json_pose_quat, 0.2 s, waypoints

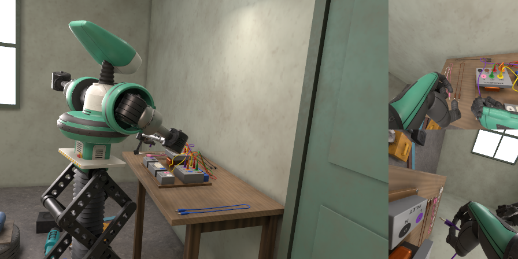R 461 283 142, 90 15 -40, -16 99 3, 0, tips 20 36 106, 19 56 108, 7 45 62, -10 43 56, -22 42 51. L 429 355 273, 7 -29 -95, -97 -25 0, 10, tips 17 -29 106, 18 -65 108, 7 -43 74, -10 -40 66, -21 -39 60. Base. Camera -546 -1259 545, 64 75 -16, 77 -64 9
{"right": {"position": [0.461, 0.283, 0.142], "rotation": [0.545, -0.058, 0.835, 0.054], "gripper": 0.000, "thumb": [0.020, 0.036, 0.106], "index": [0.019, 0.056, 0.108], "middle": [0.007, 0.045, 0.062], "ring": [-0.010, 0.043, 0.056], "little": [-0.022, 0.042, 0.051]}, "left": {"position": [0.429, 0.355, 0.273], "rotation": [0.095, 0.782, -0.604, 0.121], "gripper": 0.010, "thumb": [0.017, -0.029, 0.106], "index": [0.018, -0.065, 0.108], "middle": [0.007, -0.043, 0.074], "ring": [-0.010, -0.040, 0.066], "little": [-0.021, -0.039, 0.060]}, "base": [0.000, 0.000, 0.000]}

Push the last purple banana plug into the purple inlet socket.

{"right": {"position": [0.466, 0.274, 0.123], "rotation": [0.557, -0.055, 0.827, 0.057], "thumb": [0.021, 0.055, 0.094], "index": [0.023, 0.037, 0.095], "ring": [-0.011, 0.043, 0.055]}, "left": {"thumb": [0.017, -0.029, 0.107], "index": [0.017, -0.065, 0.108], "middle": [0.006, -0.043, 0.074], "little": [-0.021, -0.039, 0.059]}}
